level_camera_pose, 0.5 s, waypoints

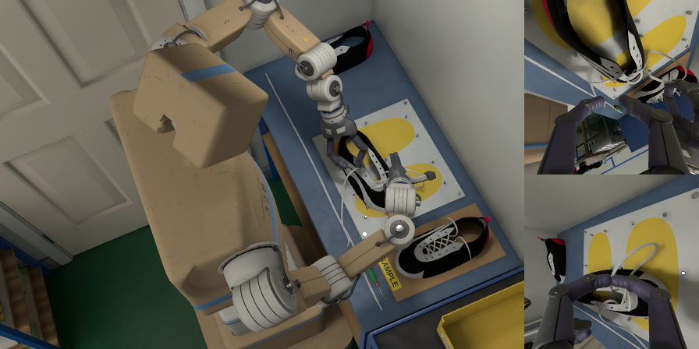R 170 1548 704, 11 72 68, 27 64 -72, 0, tips 0 -7 130, 0 6 131. L 45 1546 725, 25 83 -51, 93 -35 -12, 21, tips 0 19 146, 0 -18 146. Base. Camera 1660, -11 90 41, 99 12 0
R543887426511572568527564428000t500500500i500500500 L511886431525583449593465488021t500500500i500500500 B500500500

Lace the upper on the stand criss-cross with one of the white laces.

R543889427511572568527564428000t500506497i500491495 Lt500501500i500499500
